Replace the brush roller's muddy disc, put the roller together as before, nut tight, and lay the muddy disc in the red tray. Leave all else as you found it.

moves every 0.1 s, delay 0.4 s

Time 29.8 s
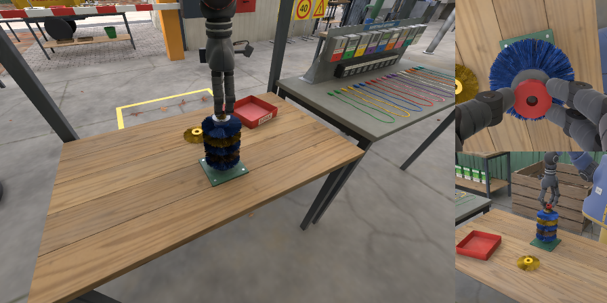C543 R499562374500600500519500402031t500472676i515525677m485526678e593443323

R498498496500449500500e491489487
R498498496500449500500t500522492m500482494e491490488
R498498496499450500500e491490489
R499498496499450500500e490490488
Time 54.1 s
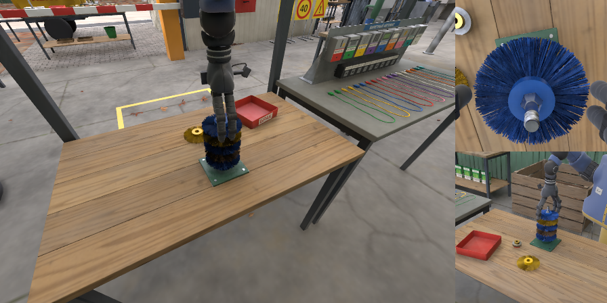C543 R499575374500600500523500403128t500424677i515573678m485575678e598458337

Rt500507501i500491501m500495500
Rt500516502i500484502m500488502
Rt500524502i500479502m500482502
hold
Rt500524501i500479501m500481501
hold
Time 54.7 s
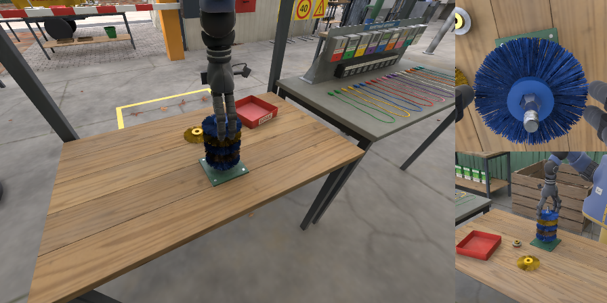C543 R499575374500600500523500403122t500427677i515571678m485571678e598458337

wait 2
R499489499
R499478499
R499467499
R499460500e500483483
R501457501e500481481
R504460501e501484482
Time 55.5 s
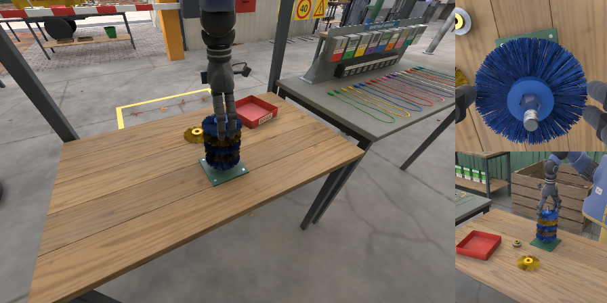C543 R499574374500600500523500403119t500428677i515570678m485570678e598458336

R512471505e507490486
R522483510e513496490
R532498514e521503495
R539510517e526509498
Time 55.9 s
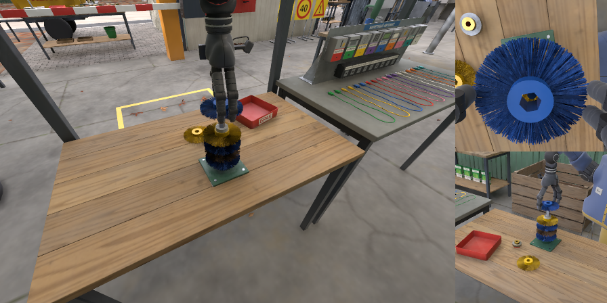C543 R499560374500600500523500403119t500428677i515570678m485570678e598450329

R541520517e528515502
R539528516e527518505
R536533515e525520507
R533536514e523522509
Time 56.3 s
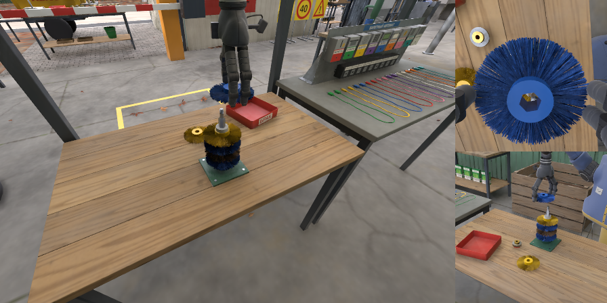C543 R509551379500600500523500403119t500428677i515570678m485570678e604448324

R530539513e521523510
R528542512e519524511
R525544510e518525512
R521545508e516526513
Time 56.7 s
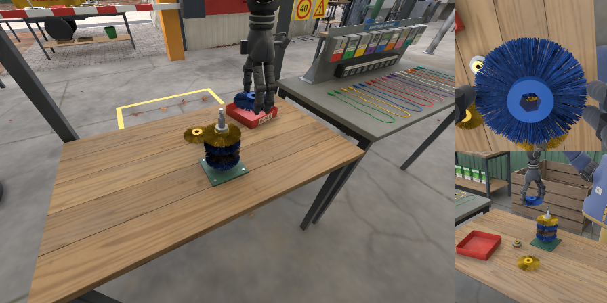C543 R526563386500600500523500403119t500428677i515570678m485570678e616455326

R518547507e513527514
R516548506e511528515
R512549504e509529516
R509549503
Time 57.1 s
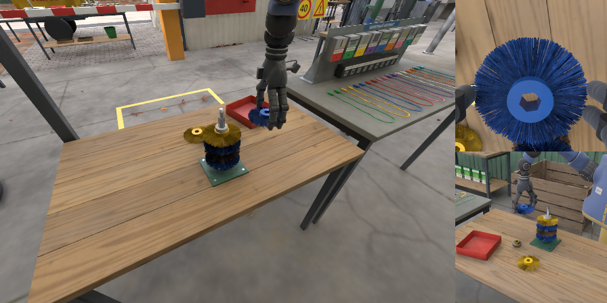C543 R537579392500600500523500403119t500428677i515570678m485570678e624465330

R504547501e512540519
R501540500e511540518
R501529499e506530513
R499517499e506522508
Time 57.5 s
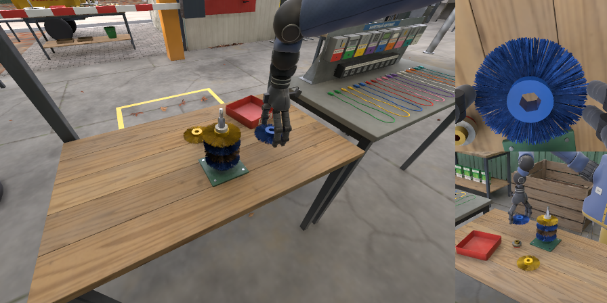C543 R546603395500600500523500403119t500428677i515570678m485570678e628477336

R498506499e505516505
R499500499e503507502
hold
hold
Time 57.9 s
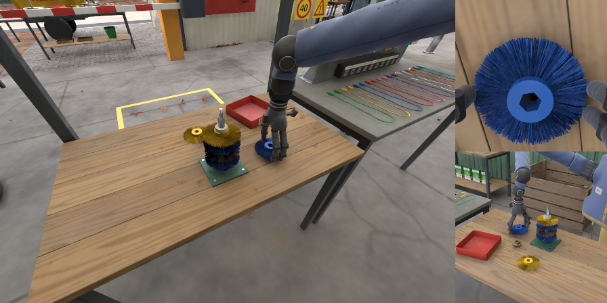C543 R547622396500600500523500403119t500428677i515570678m485570678e631491343

R500500499t500518501i500485501m500486501
Rt500506501i500495501m500495501
Rt500499500i500501500m500501500
R499500499t500498500i500502500m500502500
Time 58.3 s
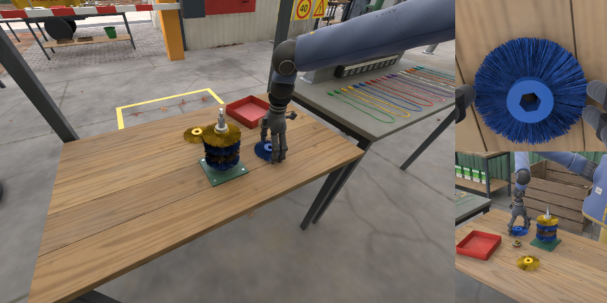C543 R547624396500600501523501403119t500427677i515570678m485569678e633494344

Rt500498500i500503500m500503500
Rt500497500i500504500m500504500
Rt500491500i500510500m500512500
Rt500493500i500508500m500513499
Rm500510499
Rm500501500
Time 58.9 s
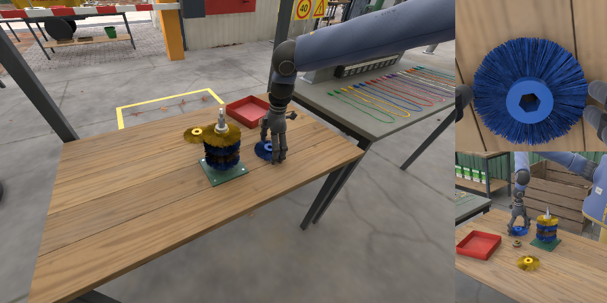C543 R547624396500600500523500403125t500424677i515572678m485571678e633495345

Rt500501500m500498500
Rm500497500
Rm500498500
hold
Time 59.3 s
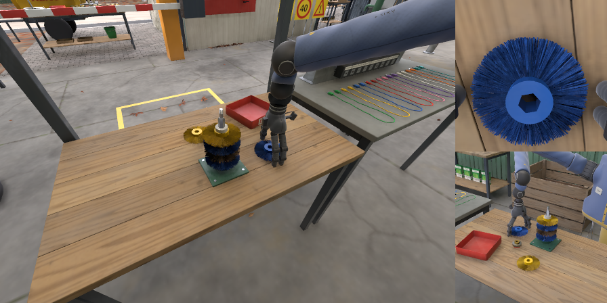C543 R547624396500600500523500403144t500416677i515581678m485584678e632495345

R499497499
R499488499
R498477499i500499500m500499500
R494462497t500501500
R489449495e495474488
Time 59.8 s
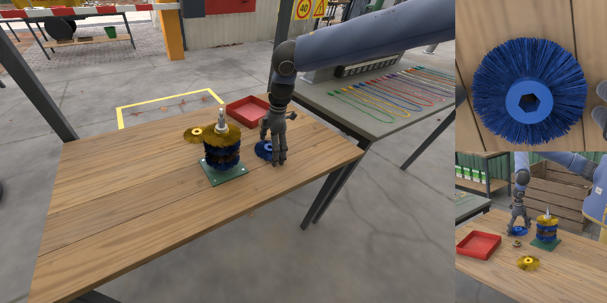C543 R547624396500600500523500403142t500417677i515581678m485582678e632495344

R481444491e489469488
R473445488e485471491
R466451485e480475496
R460455483e476476498
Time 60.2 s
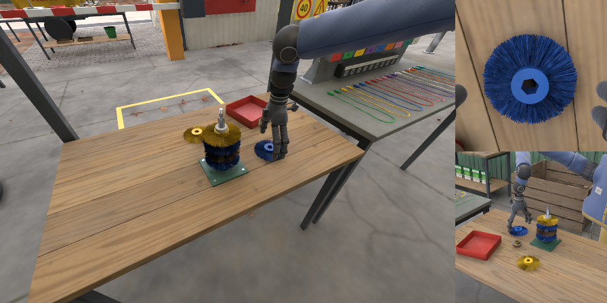C543 R546612395500600500523500403140t500418677i515580678m485581678e633490342

R456462481e472478501
R452467479e469481503
R448474477e467484506
R447482476e466488508
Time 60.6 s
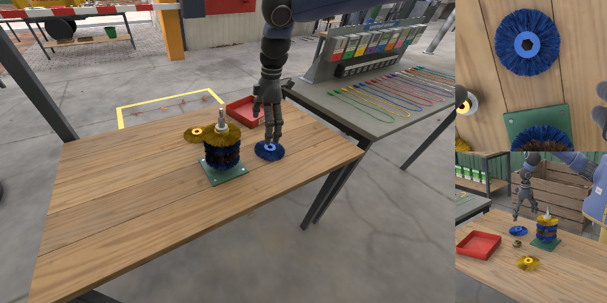C543 R534589390500600501523501403140t500418677i515580678m485580678e626476337

R453493479e469495510
R462504483e475502512
R477515489e485509513
R489522494e495514513
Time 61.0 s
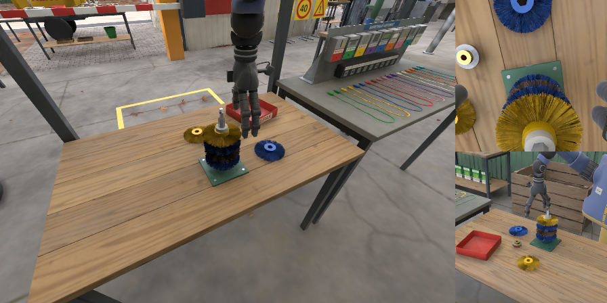C543 R513576381501600501523501403140t500418677i515580678m485580678e612467338

R496521497e500514511
R499516499t500504500i500496500m500496500e502511508
R499508499i500495500m500495500
Rt500504500i500495500m500495500
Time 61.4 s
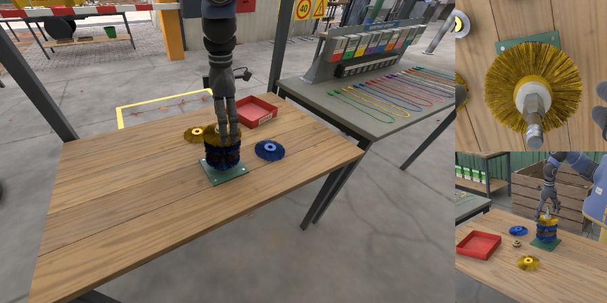C543 R500578375501600500523500403140t500418677i515580678m485580678e600465343

Ri500495500m500495500
Rt500502500i500495500m500495500
Rt500502500i500495500m500495500
Rt500503500i500501500m500500501
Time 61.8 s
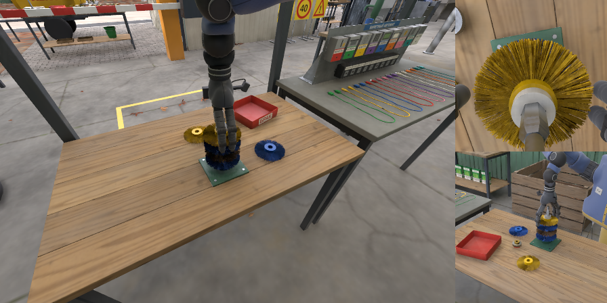C543 R499586374500600500523500403132t500422677i515576678m485576678e599469346

Rt500504500i500501500m500501500
Rt500504500
Rt500503500
Ri500495501m500496501
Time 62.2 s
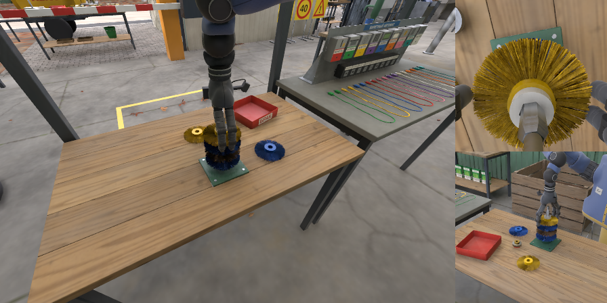C543 R499586374500600500523500403125t500425677i515573678m485572678e600469346

Rt500511502i500488502m500488502
Rt500521501i500481502m500482502
Rt500523501i500481502m500482502
Ri500481501m500482501
Rm500481501
Rt500523501
hold
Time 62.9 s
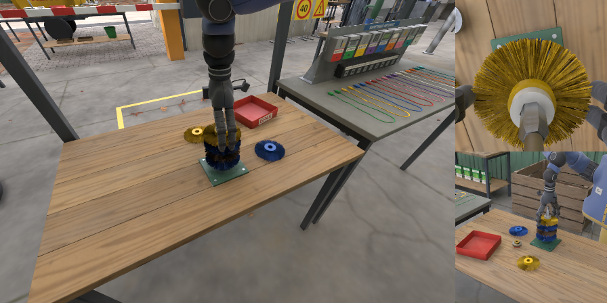C543 R499586375500600500523500403120t500429677i515572678m485572679e600469346

hold
R499488500
R499476500
R499464499
R499457499e501480483
R499454500e500478481
R499453500e499477480
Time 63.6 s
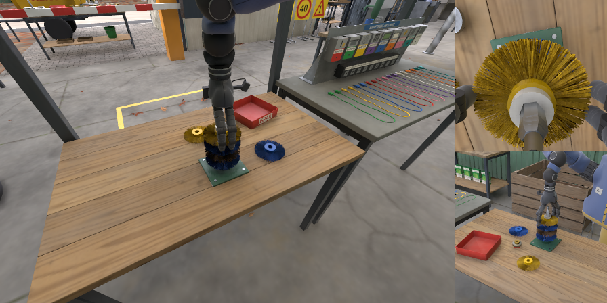C543 R499584374500600500523500403119t500429677i515572678m485571678e600469345

R503455501e497469473
R508460503e498468469
R519472507e503473469
R530485513e512484476
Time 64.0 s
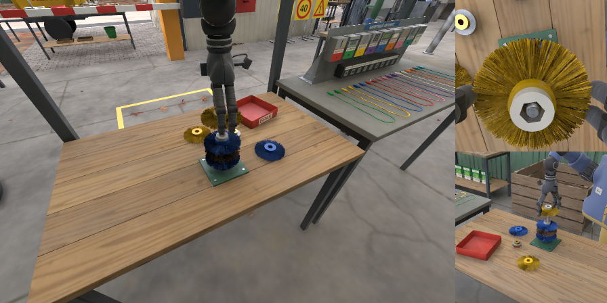C543 R499567375500600500523500403119t500429677i515572678m485571678e600460338

R539500518e522498488
R544514520e527510498
R544524520e528516503
R540530517e528521508
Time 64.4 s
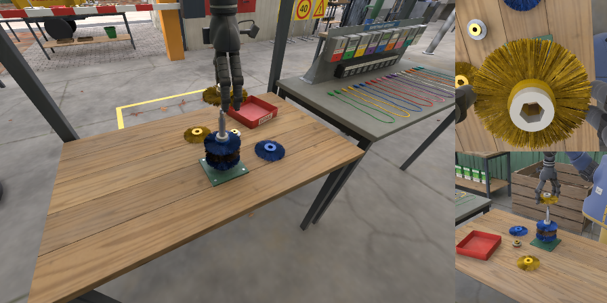C543 R502552376500600500523500403119t500429677i515572678m485571678e600447325

R536536515e528528514
R533540514e526529514
R530543513e522527513
R526545511e518526513
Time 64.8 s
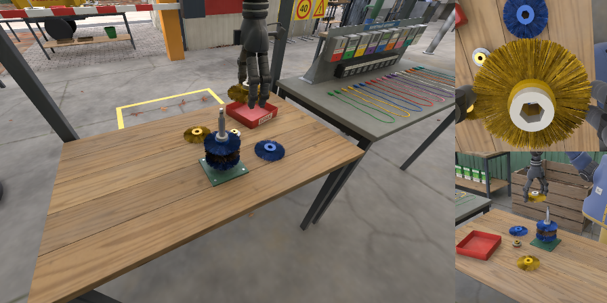C543 R522556385500600500523500403119t500429677i515572678m485571678e611450322

R522547509e516527514
R518549507e514528515
R514551505e511529517
R511552504e508529518
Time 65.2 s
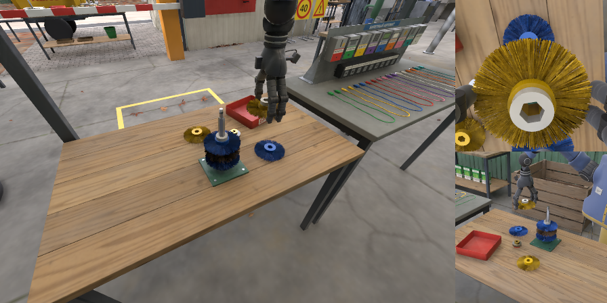C543 R537574392500600500523500403119t500429677i515571678m485571678e622461327

R506550502e505529518
R502544500e503528517
R500531499e507528514
R500518499e510527510
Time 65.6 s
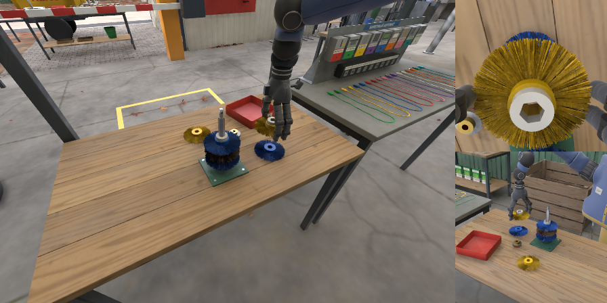C543 R546597396500600500523500403119t500429677i515571678m485571678e627473334

R500508499e508519506
hold
hold
hold
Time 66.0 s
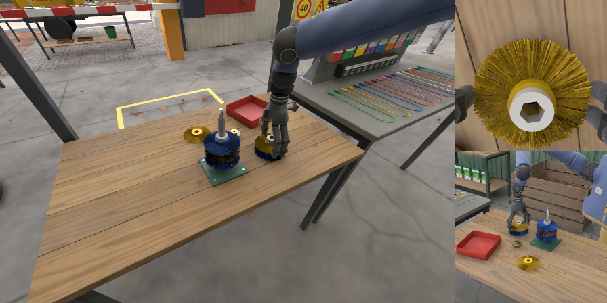C543 R547616397500600500523500403119t500429677i515571678m485571678e629484341

Rt500511501i500490501m500491501
Rt500499500i500500501m500500501e505509502
Rt500499500i500502500m500502500
R499499499t500498500i500503500m500503500
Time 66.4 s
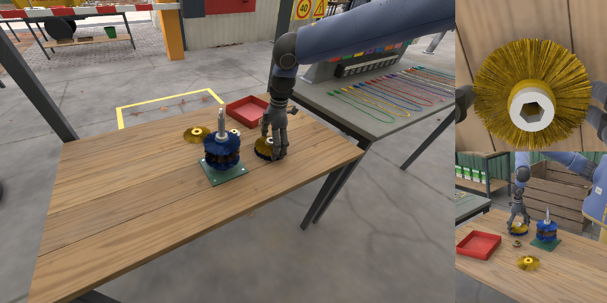C543 R548619397500600500523500403119t500429677i515571678m485571678e631489342

Rt500497500i500503500m500503500
Rt500492500i500507500m500507500
Rt500491500i500507500m500507500
hold
